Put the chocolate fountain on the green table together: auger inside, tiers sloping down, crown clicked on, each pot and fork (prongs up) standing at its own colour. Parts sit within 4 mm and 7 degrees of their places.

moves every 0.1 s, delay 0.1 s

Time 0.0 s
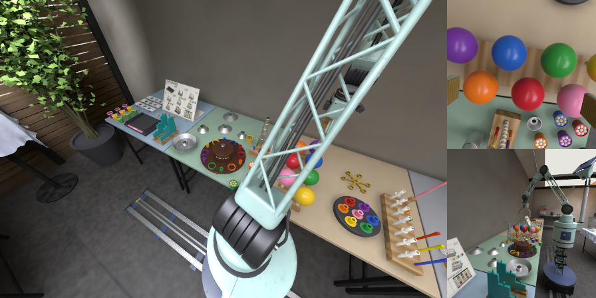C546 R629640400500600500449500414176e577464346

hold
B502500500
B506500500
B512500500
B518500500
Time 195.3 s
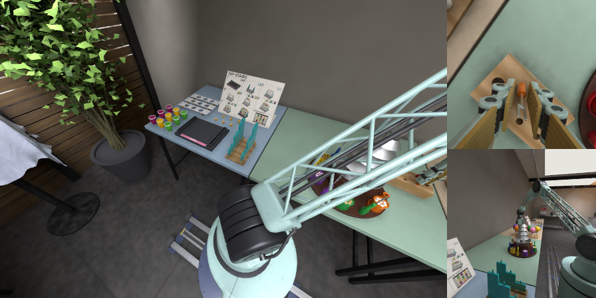C546 R727648343500600500400500501015e634495316

hold
hold
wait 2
R500493500
R500485500
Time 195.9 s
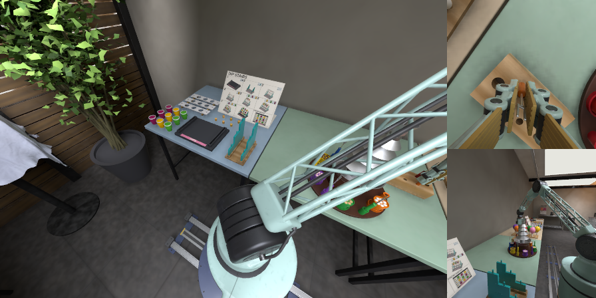C546 R727648343500600500400500501011e634495316

R500476500
R499472499499499500500
R496472498499495500500
R491475497500490501500
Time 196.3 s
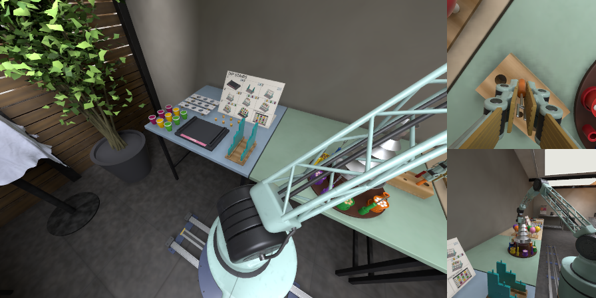C546 R727637342501600500400501500011e630489315

R481480493500486501500
R469484489500483501500
R458489487500482500500
R452493486500482501500
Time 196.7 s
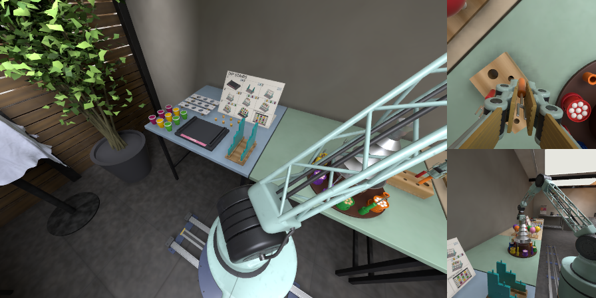C546 R719630340501600500402501482011e623482313

R448499486499483502500
R448502486499483502500
R450505488499483502500
R453507489499484502500
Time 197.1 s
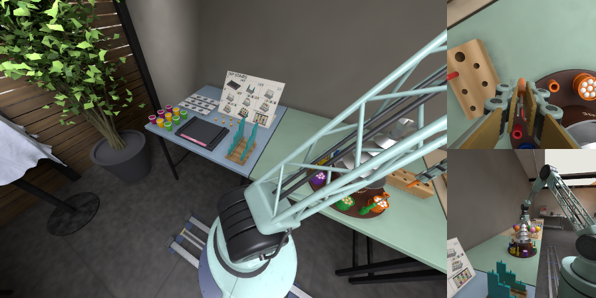C546 R696629333502600500411502455011e606468308

R465511493499486503500
R477512495499489503500
R489511498499493502500
R495509499500496501500
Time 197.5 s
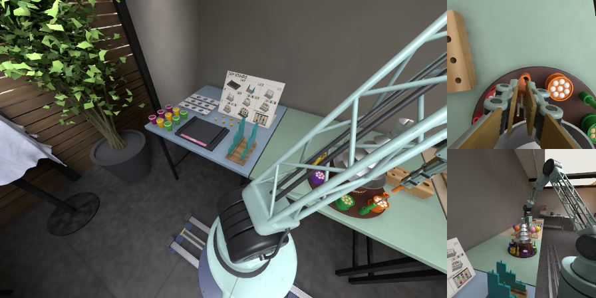C546 R683634330501600500421501439011e602465307

hold
R501502500500499501500
hold
hold
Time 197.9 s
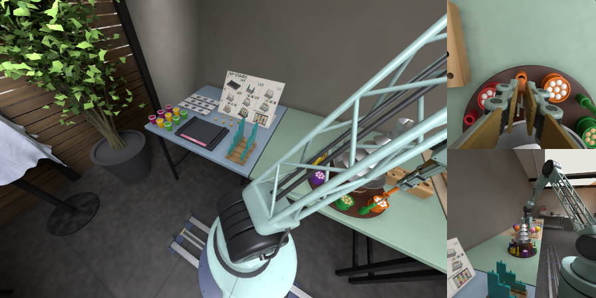C546 R682635330500600500423500436011e604466308

R500504500
R500508500
R500511500
R500511500
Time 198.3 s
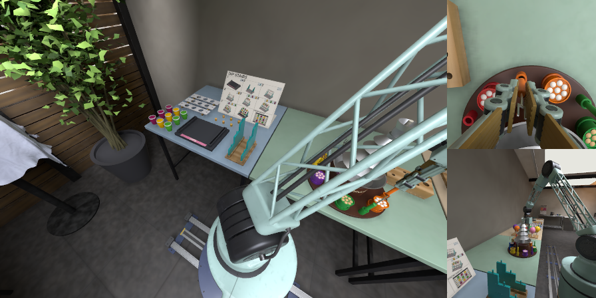C546 R682637330500600500423500436011e605467308

R500515500500500499500
R500519500
R500516500
R500511500
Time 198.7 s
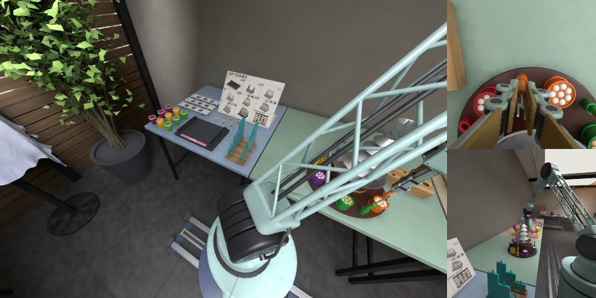C546 R682644330500600500423500437011e609470309

hold
R500502500
hold
hold
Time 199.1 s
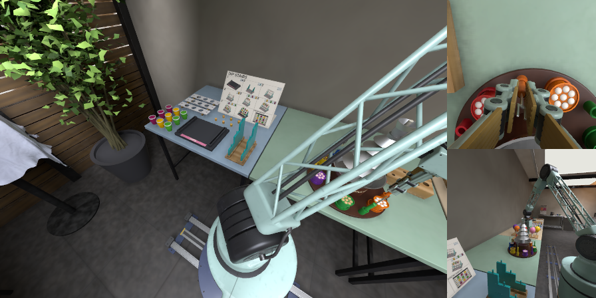C546 R682646330500600500423500436011e610471310

R500500500500500500525
hold
hold
hold
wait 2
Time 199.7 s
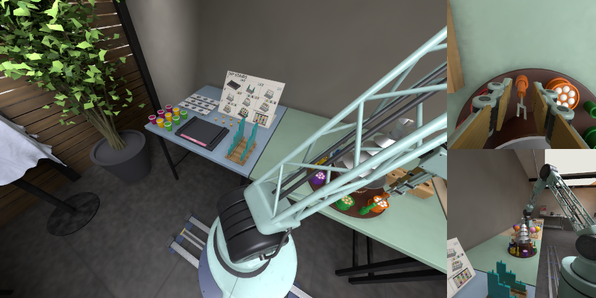C546 R682646330501600500423500436036e610471310

hold
hold
hold
R500492500
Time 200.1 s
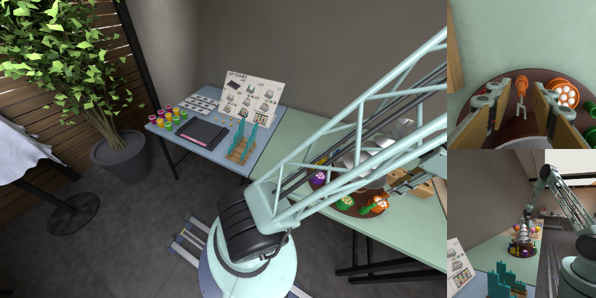C546 R682646330500600500423500436036e610471310

R501483499
R504471495500497500500
R509466491500494500500
R520465487500492501500
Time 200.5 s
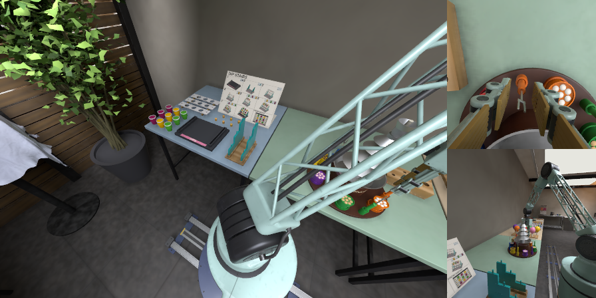C546 R684638329501600500425500434036e604466307

R532468488500490501495
R542472497500489501500
R546475509500489500489
R549480520499490500500
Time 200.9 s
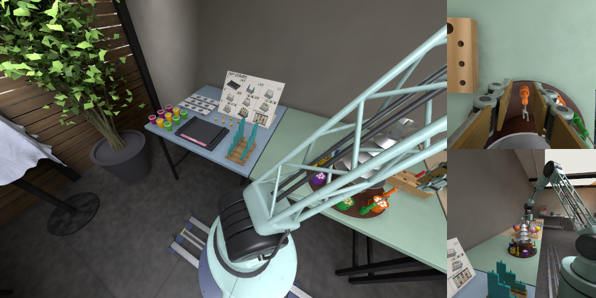C546 R695626326500600501433500425031e606467304

R548484526499490499500
R547487532500490499500
R546490534500490499500
R545495535501490498500
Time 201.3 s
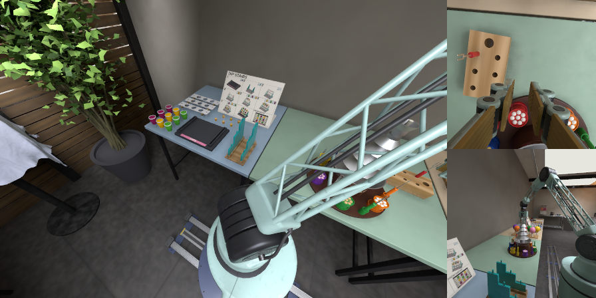C546 R716617337499600499447499415025e619478311

R542500535501490498500
R534505530501491498500
R527511524501493498500
R516512515501495498500
